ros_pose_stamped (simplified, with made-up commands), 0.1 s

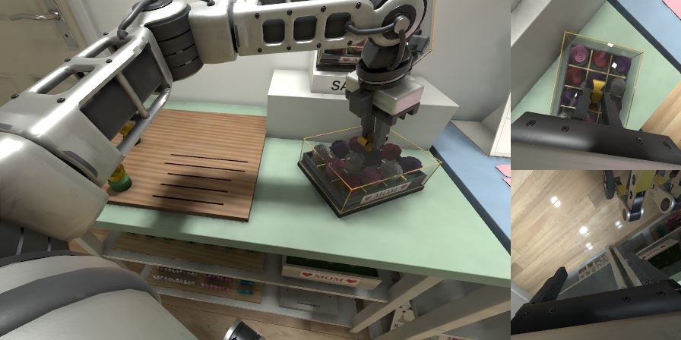R 221 -360 93, 0 0 -100, 0 100 0, 110. L 530 31 116, 27 -21 -94, -62 -78 0, 21. Base. Head 32 42. Camera 111 44 343, 62 39 -68, 53 -85 0
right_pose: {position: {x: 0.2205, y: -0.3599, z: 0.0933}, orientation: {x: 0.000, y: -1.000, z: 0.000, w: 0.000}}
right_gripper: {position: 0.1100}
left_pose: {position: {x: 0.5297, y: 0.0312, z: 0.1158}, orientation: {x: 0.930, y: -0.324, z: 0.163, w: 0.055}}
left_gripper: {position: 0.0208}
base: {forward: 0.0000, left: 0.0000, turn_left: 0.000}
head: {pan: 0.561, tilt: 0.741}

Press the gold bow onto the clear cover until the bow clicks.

left_pose: {position: {x: 0.5297, y: 0.0312, z: 0.1105}, orientation: {x: 0.930, y: -0.324, z: 0.163, w: 0.056}}
left_gripper: {position: 0.0003}
